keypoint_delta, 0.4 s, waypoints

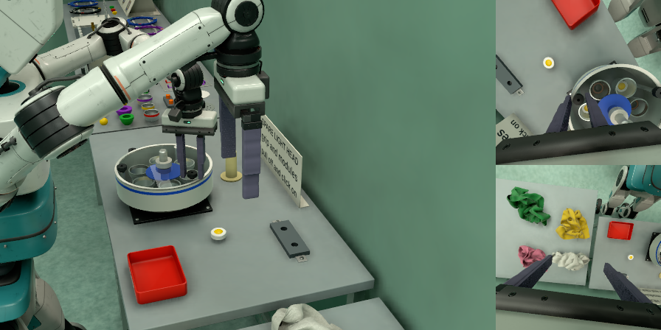R -14 463 855, 0 100 0, -27 0 96, 128. L -142 743 1355, 0 100 0, -99 0 15, 34. Camera 866, 0 47 88, 100 0 0

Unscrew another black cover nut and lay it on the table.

R500500500 L500500500526501539473501461
